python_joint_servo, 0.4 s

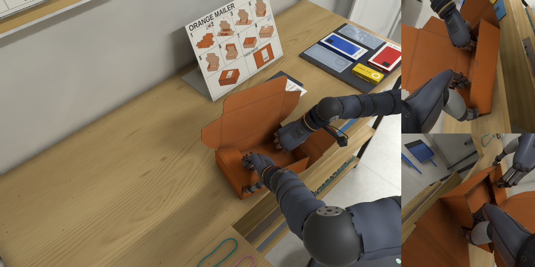R joints 19 18 -42 99 14 -68 -28, 505 -80 869, 30 -36 -88, 46 87 -20, 0, tips 16 37 124, 19 50 124, 4 46 124, -12 45 120, -27 49 109. L joints 86 38 -130 99 -2 -16 54, 552 123 915, 49 8 -87, -24 97 -5, 65, tips 14 -7 124, 22 -87 125, 4 -87 125, -12 -87 122, -27 -89 109. Torso joints 826. Base. Camera 407 742 1855, 29 -58 -76, -89 -45 0
right.servo_j([0.323, 0.310, -0.738, 1.727, 0.249, -1.185, -0.494])
right.gripper.move(0.000)
right.move_thumb(0.016, 0.037, 0.124)
right.move_index(0.019, 0.050, 0.124)
right.move_middle(0.004, 0.046, 0.124)
right.move_ring(-0.012, 0.045, 0.120)
right.move_little(-0.027, 0.049, 0.109)
left.servo_j([1.496, 0.666, -2.266, 1.723, -0.043, -0.285, 0.937])
left.gripper.move(0.065)
left.move_thumb(0.014, -0.007, 0.124)
left.move_index(0.022, -0.087, 0.125)
left.move_middle(0.004, -0.087, 0.125)
left.move_ring(-0.012, -0.087, 0.122)
left.move_little(-0.027, -0.089, 0.109)
torso.move(0.826)
base.move(0.000, 0.000, 0.000)

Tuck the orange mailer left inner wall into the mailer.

right.servo_j([0.323, 0.312, -0.739, 1.704, 0.258, -1.174, -0.502])
right.move_thumb(0.019, 0.069, 0.109)
right.move_index(0.019, 0.034, 0.117)
right.move_middle(0.005, 0.041, 0.120)
left.servo_j([1.553, 0.594, -2.342, 1.713, 0.050, -0.340, 0.941])
left.gripper.move(0.063)
left.move_thumb(0.013, -0.009, 0.124)
left.move_index(0.021, -0.087, 0.126)
